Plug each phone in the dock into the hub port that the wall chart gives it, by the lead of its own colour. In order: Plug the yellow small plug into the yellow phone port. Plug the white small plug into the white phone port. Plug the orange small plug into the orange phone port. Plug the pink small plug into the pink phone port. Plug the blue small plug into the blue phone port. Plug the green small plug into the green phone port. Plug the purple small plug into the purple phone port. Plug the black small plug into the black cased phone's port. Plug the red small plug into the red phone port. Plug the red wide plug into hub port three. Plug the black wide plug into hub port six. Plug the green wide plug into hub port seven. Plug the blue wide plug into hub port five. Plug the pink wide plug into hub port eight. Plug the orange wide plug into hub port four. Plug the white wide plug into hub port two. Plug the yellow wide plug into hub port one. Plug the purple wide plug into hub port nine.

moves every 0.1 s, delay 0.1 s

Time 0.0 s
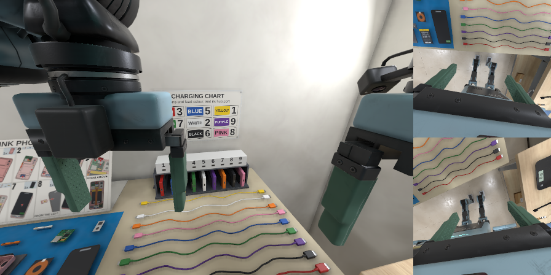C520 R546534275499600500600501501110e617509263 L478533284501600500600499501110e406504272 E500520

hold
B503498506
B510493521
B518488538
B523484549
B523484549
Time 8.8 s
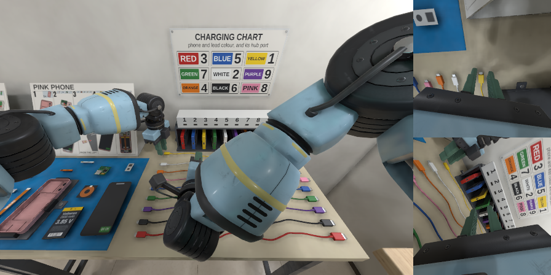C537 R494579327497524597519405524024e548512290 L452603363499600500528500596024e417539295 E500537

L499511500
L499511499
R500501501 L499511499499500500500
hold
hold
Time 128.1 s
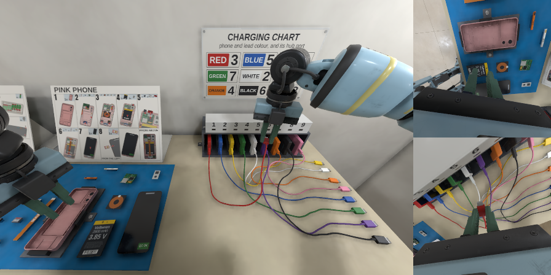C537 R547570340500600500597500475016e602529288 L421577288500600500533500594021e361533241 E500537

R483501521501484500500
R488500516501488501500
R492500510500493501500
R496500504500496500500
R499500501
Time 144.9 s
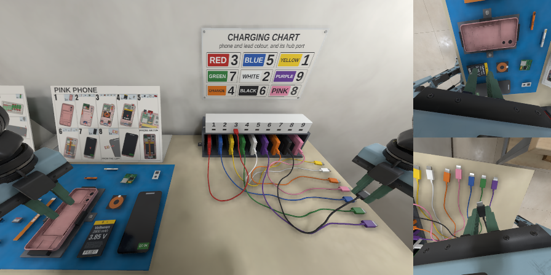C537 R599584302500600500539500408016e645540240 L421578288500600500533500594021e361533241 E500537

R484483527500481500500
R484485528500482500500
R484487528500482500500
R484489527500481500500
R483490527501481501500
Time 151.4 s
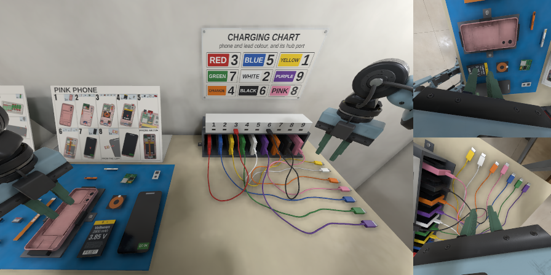C537 R590574325500600500561500421025e633533262 L421577288500600500533500594021e361533240 E500537

R522517477500519500500
R522519476500518500500
R522521475500518499500
R521522475499519499500
R521522476500519500500
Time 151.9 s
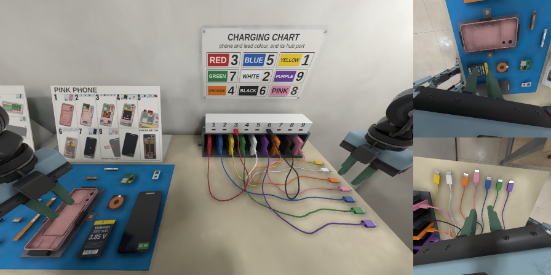C537 R603586311500600500526500403025e644541243 L421578288500600500533500594021e361533240 E500537

R520524477500517500500
R518526480500515500500
R511524488500509500500
R504519496500503500500
R500510500
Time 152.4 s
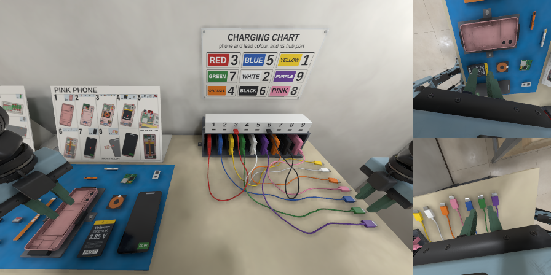C537 R612599301500600500500500400025e647545232 L421577288500600500533500594021e361533240 E500537

hold
R500500500
hold
hold
R499508500
R499516500
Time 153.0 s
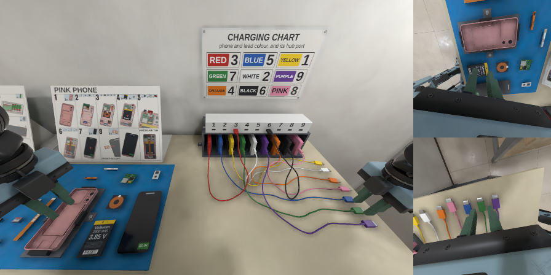C537 R612601301500600500500500400025e647545232 L421577288500600500533500594021e361533240 E500537

R500516500
R500512500
R500506500
R500502500500499500500
hold
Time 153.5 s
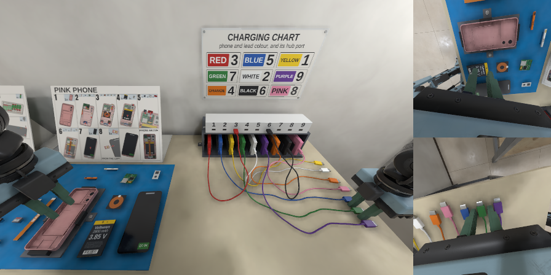C537 R612607301500600500501500400025e647546232 L421577288500600500533500594021e361533241 E500537

hold
hold
R500501500500500500475
hold
hold
R500501499499500500500
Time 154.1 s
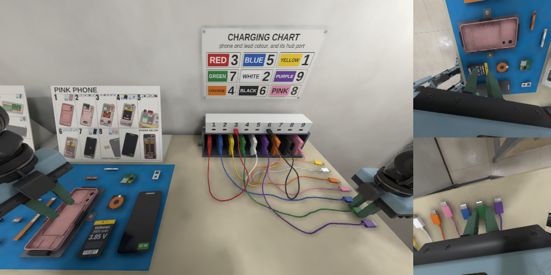C537 R612607301500600501501501400016e647546232 L421578288500600500533500594021e361533240 E500537

R500494499
R499480500
R496469506500495500500
R491467513500488500500
R489472518500483500500e494489522 Le500501500
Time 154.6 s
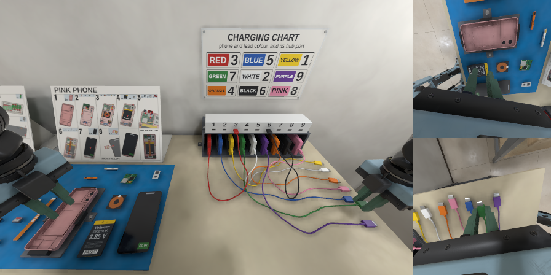C537 R611597303500600500507500400016e647545234 L421577288500600500533500594021e361533241 E500537

R488476521500482500500
R487479521500482500500
R487481520500482500500
R487480520500482501500
R487480520500482501500
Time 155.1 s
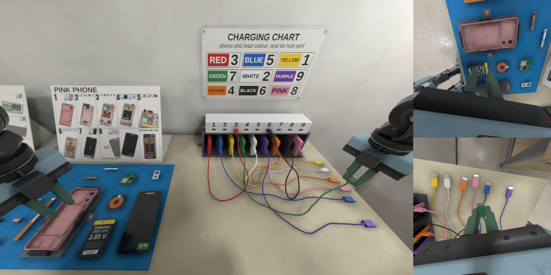C537 R603584315500600500543500410016e641539248 L421577288500600500533500594021e361533240 E500537

R488482520500482500500
R488483520500482500500
R487485520500482500500e487490521
R487487520500482500500e486490521
R487488520500482500500e486490519
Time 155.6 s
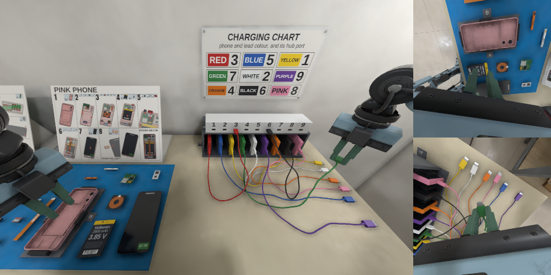C537 R597575325500600500569500428016e636535258 L421577288500600500533500594021e361533240 E500537

R488490520500482500500
R488491520500482500500
R488494520500482500500
R487496520501482500500
R487498520501482500500
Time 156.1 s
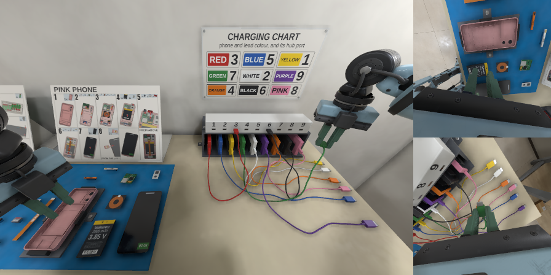C537 R589570337500600500591500459016e626531271 L421577288500600500533500594021e361533240 E500537

R487499520500482501500
R487500520500482501500
R488500519500482500500
R489500518500483500500
R491500515500487500500
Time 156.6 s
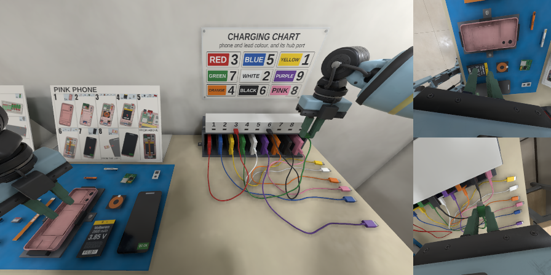C537 R582570347500600500600500492016e616530280 L421577288500600500533500594021e361533240 E500537

R494500511501491500500
R497500506501495500500
R499500502500498500500
hold
hold
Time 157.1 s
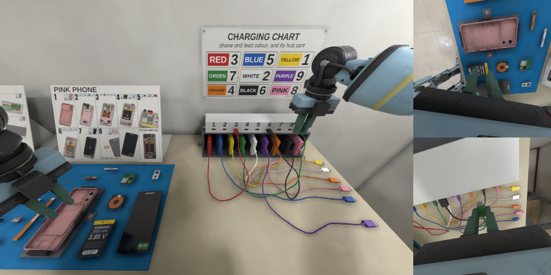C537 R580570351500600500600500501016e613530282 L421577288500600500533500594021e361533240 E500537

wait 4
R490503501
R480506503
R478509505
R481510507
R487510508
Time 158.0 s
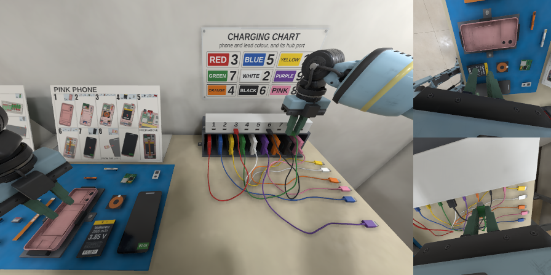C537 R573573352500600500600500501016e608531286 L421577288500600500533500594021e361533240 E500537

R492507509
R496504509
R499502510
R500501510
R500500509
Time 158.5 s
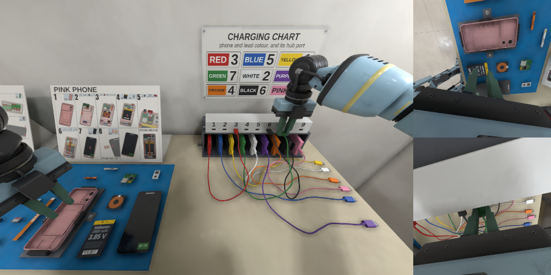C537 R570575357500600500600500501016e604532288 L421577288500600500533500594021e361533240 E500537

R500501510
R500501512
R501501512
R501501509
R500501505
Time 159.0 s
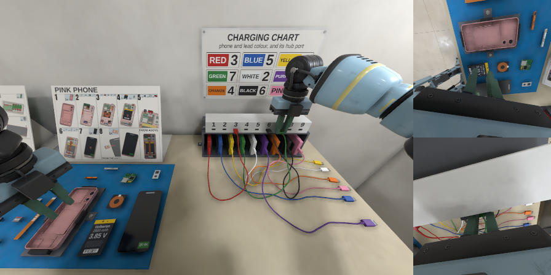C537 R570575360500600498600500501016e600533291 L421577288500600500533500594021e361533241 E500537

R500501503
R500501502
hold
hold
R500501503501500500510
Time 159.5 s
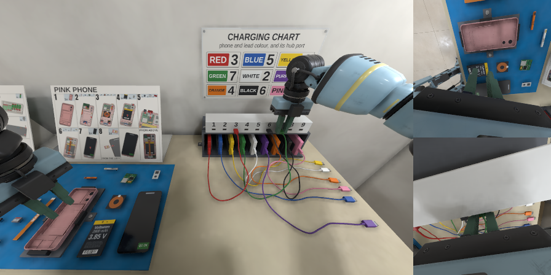C537 R570575359500600499600500501016e601532290 L421577288500600500533500594021e361533241 E500537

R500501503501500500509
hold
hold
R501497498
R501487491
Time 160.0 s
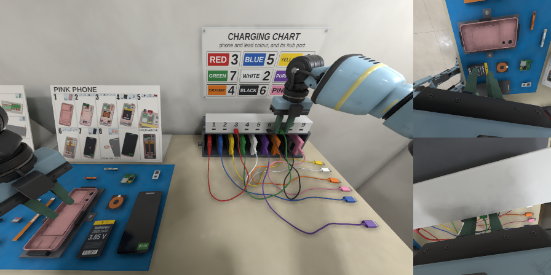C537 R569575360500600500600500501026e601532290 L421577288500600500533500594021e361533240 E500537

R502477484500502500500e512486491
R508479480500509500500
R514488478500516500500
R518497479500518500500
R518501482499519500500
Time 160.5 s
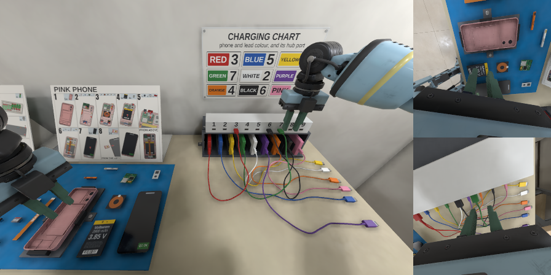C537 R573567351500600501599500488025e609528284 L421577288500600500533500594021e361533240 E500537

R517502484499519500500
R517503484500519500500
R518504483500519500500
R518504483500519500500
R517505483500519500500
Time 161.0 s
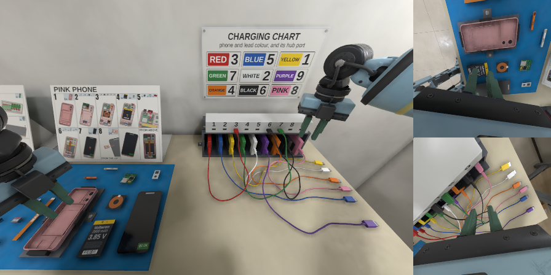C537 R583569342500600500588500453025e620529276 L421577288500600500533500594021e361533240 E500537

R517507483500518500500
R518509482500518500500e517501481
R518510482500519500500e516502481
R517511482500519500500
R517514481499519499500
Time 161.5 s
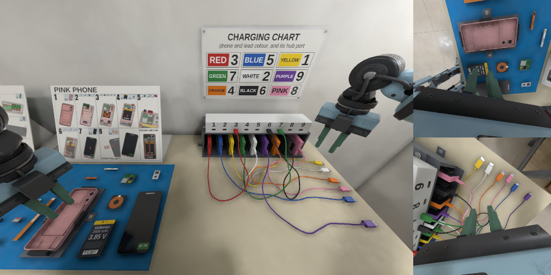C537 R594574331500600501563501423025e632533263 L421577288500600500533500594021e361533240 E500537

R517515481499519499500
R518518480500519500500
R518520479500518500500
R518520479500518500500
R517521480500519500500
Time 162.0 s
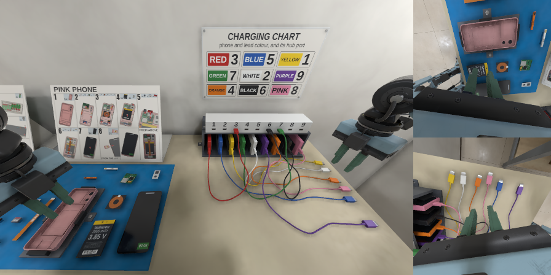C537 R602582321500600500535500406025e639537254 L421577288500600500533500594021e361533240 E500537

R517522480500519500500
R516524481500517500500
R515526482500515500500
R509524489500509500500
R503519497500503500500
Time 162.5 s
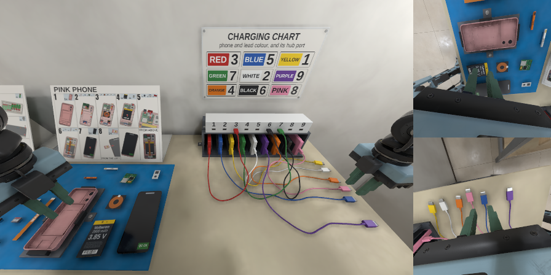C537 R612596310500600500501500400025e645543240 L421577288500600500533500594021e361533240 E500537

R500511500
hold
hold
hold
hold
R500508501
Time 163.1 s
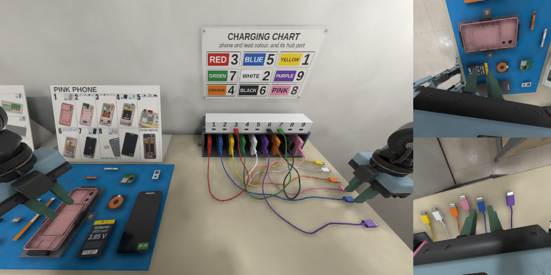C537 R612600310500600500500500400025e645544240 L421577288500600500533500594021e361533240 E500537

R500515500
R500516500
R500512500
R500507500
hold
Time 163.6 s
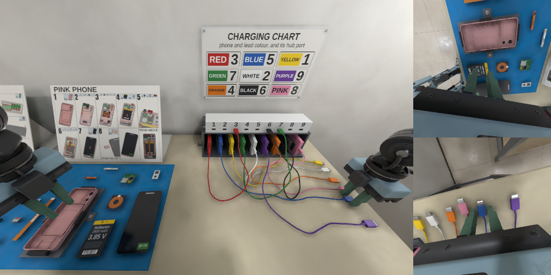C537 R612606310500600500500500400025e645545240 L421577288500600500533500594021e361533240 E500537

hold
hold
hold
R500501499499500499475
hold
hold
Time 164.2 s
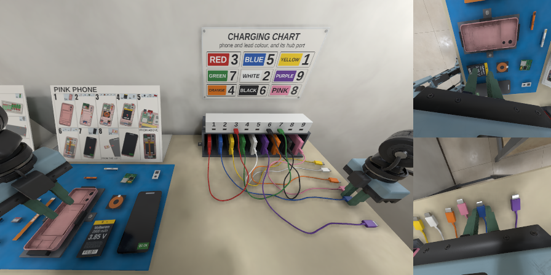C537 R612606310500600500500500400016e645545240 L421577288500600500533500594021e361533240 E500537

hold
R500494499
R499480500500499500500e501493500
R496467503500495501500e499489503
R491461507500488501500
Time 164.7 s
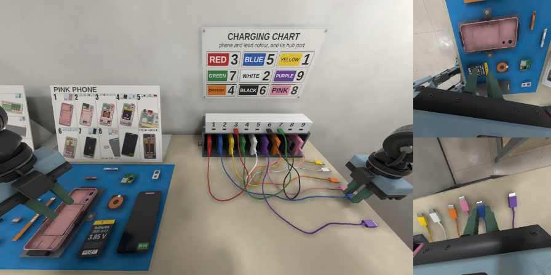C537 R612601310500600500501500400016e645544240 L421577288500600500533500594021e361533240 E500537

R488463510500484500500
R487467510499482500500
R487469511499482500500
R486471511500482500500
R485473512500482500500
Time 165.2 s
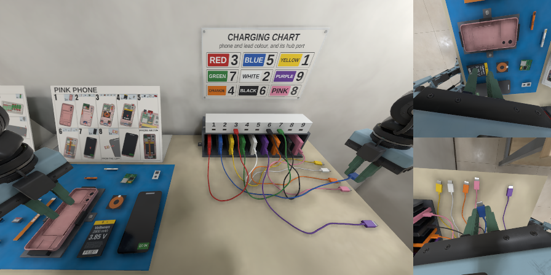C537 R605582316500600500532500405016e642539247 L421578288500600500533500594021e361533240 E500537

R484477512500481500500
R482481514500481500500e489487518
R481484515500482501500
R479487516500482501500
R478491517500482500500
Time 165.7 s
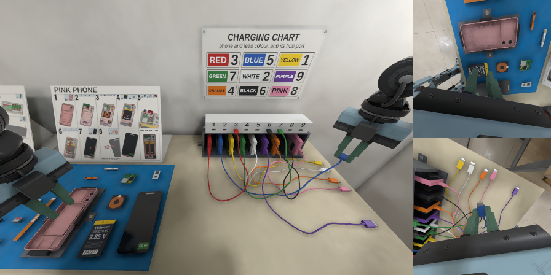C537 R594570324500600500566500425016e635532260 L421577288500600500533500594021e361533241 E500537

R477494519500482500500
R476497520500482500500
R474500520500482500500
R473502520501482500500
R474502520501482501500
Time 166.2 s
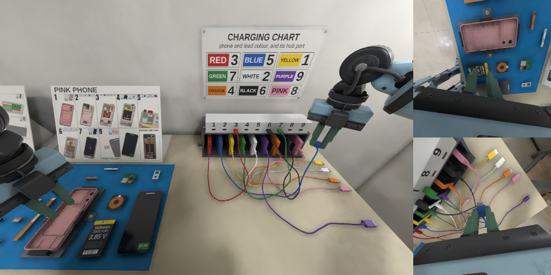C537 R582569333500600500586500449016e626530270 L421577288500600500533500594021e361533240 E500537

R474502521500482501500
R473501521500482500500
R473502521500481500500e474497520
R474502520500482500500e474497518
R476501519500484500500e475499516
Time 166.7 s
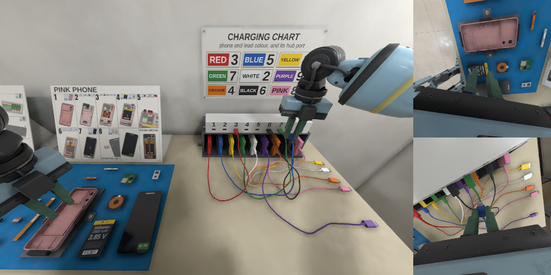C537 R567569344500600500598500482016e613529282 L421577288500600500533500594021e361532240 E500537

R480501516501486500500e478499514
R486502511501490500500e486500508
R493501505500495500500e492499504
R497499502500498501500
hold
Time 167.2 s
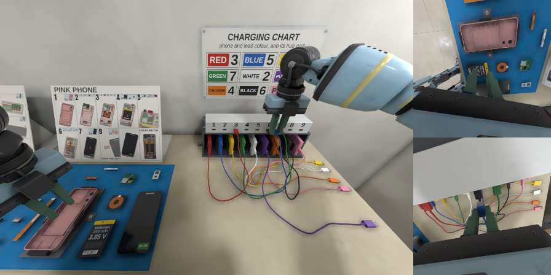C537 R559570350500600500600500501016e603528288 L421577288500600500533500594021e361533240 E500537

hold
hold
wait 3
R491503501
R481506503
R478509505
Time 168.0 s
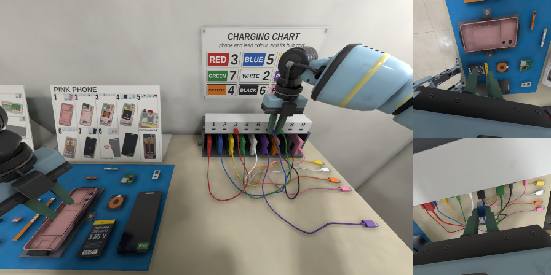C537 R555571351500600500600500501016e600529289 L421577288500600500533500594021e361533240 E500537

R481510507
R487510508
R492507509
R497504509
R499502509
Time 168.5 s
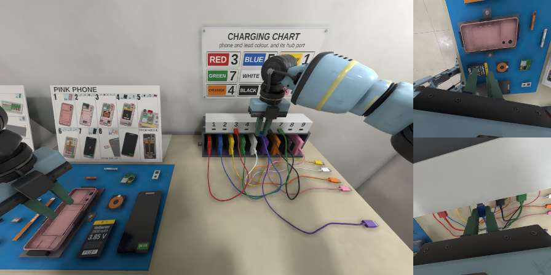C537 R549575355500600500600500501016e594531292 L421577288500600500533500594021e361533240 E500537

R500500509
R500500509
R500501510
R500501511
R500501509
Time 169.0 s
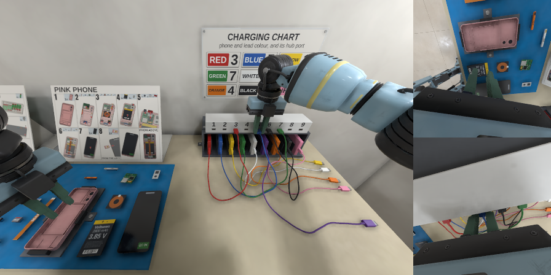C537 R548575359500600499600500501016e589531295 L421577288500600500533500594021e361533241 E500537

hold
R501501505
R501501502
hold
hold
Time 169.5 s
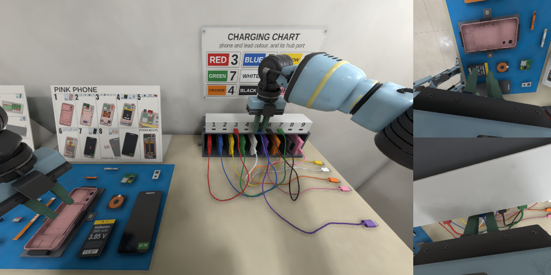C537 R549575359500600499600500501016e589531294 L421577288500600500533500594021e361533241 E500537

hold
R500501503501500500510
R500501502501500500509
R500501502500500500500
hold
R501492495
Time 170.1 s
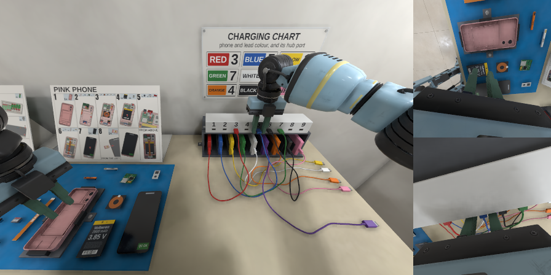C537 R548575359500600500600500501025e589531294 L421577288500600500533500594021e361533240 E500537

R501480488500501500500
R508477483500505500500
R518484480500512500500
R526493482500517500500
R528498485500519500500
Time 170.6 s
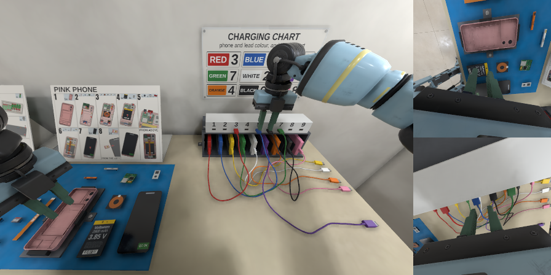C537 R553568353500600500600500492025e597528291 L421577288500600500533500594021e361533240 E500537

R528502486500519499500
R528503487500519499500
R528504487500519500500
R528504487500519500500e523500484
R528505487499519500500e522501483
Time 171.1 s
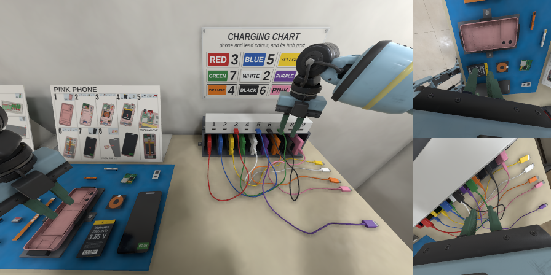C537 R568568345500600501590500457025e612529283 L421577288500600500533500594021e361533240 E500537

R527506487499519500500e521503483
R527508486500519500500
R528509486500518500500
R528511485500518500500
R528513485500519499500
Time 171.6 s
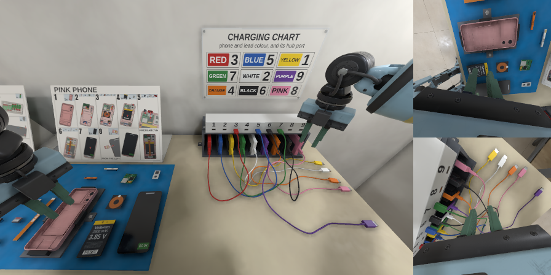C537 R583572338500600500569500428025e624531273 L421577288500600500533500594021e361533240 E500537

R528514485500519499500
R528516484500519500500
R528518483500519500500
R528520483500519500500
R527521483500518500500
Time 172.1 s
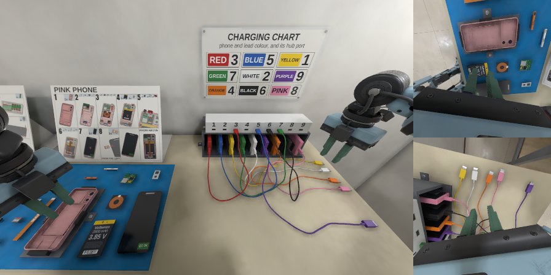C537 R599581329500600500538500408025e634536261 L421577288500600500533500594021e361533240 E500537

R528522483500518500500
R527523484500518500500
R525526485499517499500
R518525489499513499500
R508522495500506500500e504502493
